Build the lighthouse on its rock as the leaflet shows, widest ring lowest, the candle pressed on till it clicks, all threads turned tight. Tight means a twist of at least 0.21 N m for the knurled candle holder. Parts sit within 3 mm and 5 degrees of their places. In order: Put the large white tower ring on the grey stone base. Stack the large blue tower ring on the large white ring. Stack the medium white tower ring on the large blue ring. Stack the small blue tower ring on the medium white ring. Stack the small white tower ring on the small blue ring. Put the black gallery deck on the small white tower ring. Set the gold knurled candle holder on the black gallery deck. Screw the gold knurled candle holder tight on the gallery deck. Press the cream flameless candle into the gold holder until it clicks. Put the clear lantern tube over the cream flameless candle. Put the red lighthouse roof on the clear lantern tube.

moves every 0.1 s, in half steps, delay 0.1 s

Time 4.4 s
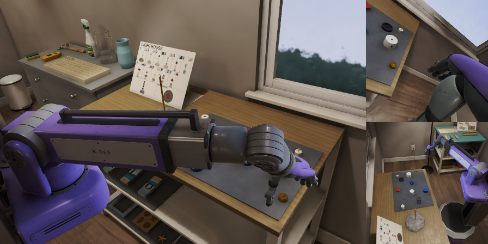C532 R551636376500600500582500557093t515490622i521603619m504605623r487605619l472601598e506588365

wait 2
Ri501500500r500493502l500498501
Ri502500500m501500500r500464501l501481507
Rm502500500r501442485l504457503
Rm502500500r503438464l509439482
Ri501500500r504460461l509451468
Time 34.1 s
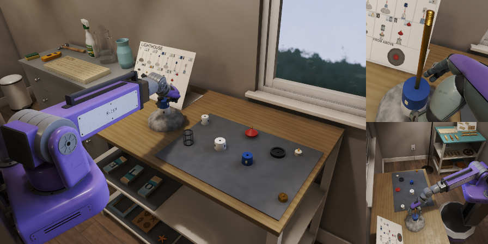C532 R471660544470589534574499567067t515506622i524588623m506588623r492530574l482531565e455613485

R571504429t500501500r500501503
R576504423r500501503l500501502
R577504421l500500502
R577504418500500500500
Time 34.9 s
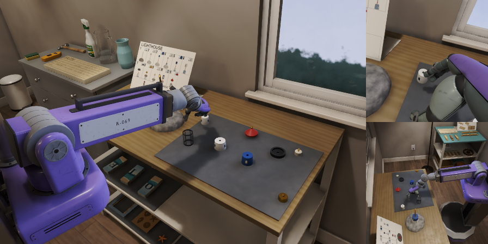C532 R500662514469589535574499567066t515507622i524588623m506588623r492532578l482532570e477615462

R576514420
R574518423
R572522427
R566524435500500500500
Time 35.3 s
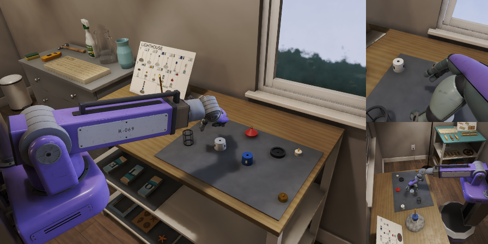C532 R518667496469588535574500567066t515507622i524588623m506588623r492532578l482532571e494619446

R555524445
R543522457
R529518470
R518514482
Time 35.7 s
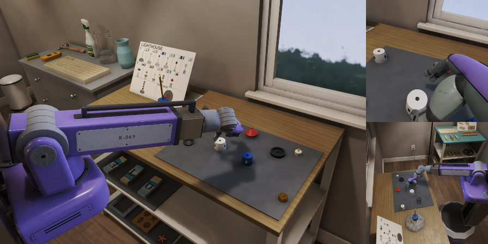C532 R528672486468588535574500567066t515507622i524588623m506588623r492532578l482532571e503623439

hold
hold
hold
hold
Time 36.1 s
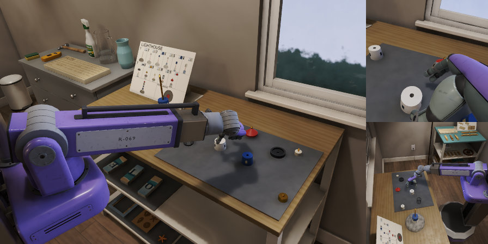C532 R529673486469588535574500567066t515507622i524588623m506588623r492532578l482532571e504624438

hold
hold
R498498499
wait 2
R491512509t500502500i499498500m500499500
R483526516t500505500i499494500m500495500
R479536518
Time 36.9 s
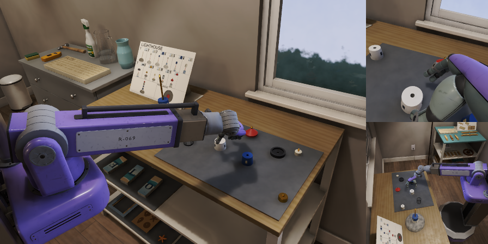C532 R528674487469588535574500567066t515507622i524588623m506588623r492532578l482532571e503625439

R483538516t500504500
R488532510t500499500
R496522503t500504499i500496500m500497499r500499498l501500499
Rt500500499i501500500m500499500r499500500l501500500
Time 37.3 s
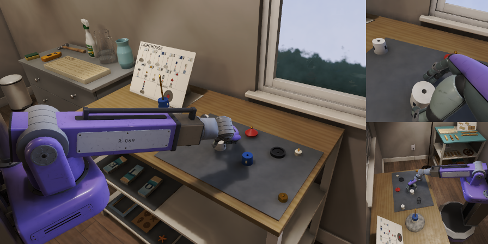C532 R525681490469588535574500567056t515511622i523582623m506583623r492532578l482532571e500631442

R501502498t500501500i500499500m500499500
Ri500502500m500501500
hold
Rt500501500i500498500m500498500r501500500
Rt500504500i500494500m500495500
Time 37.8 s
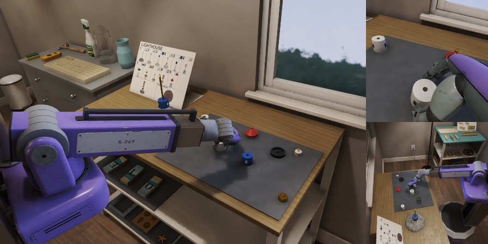C532 R525683490469588535574500567054t515512622i523582623m506582623r491532579l482532570e500632442

Rt500505500
Ri500495500m500495500r500500499
Rt500503500i500495500m500495500
Rm500495500
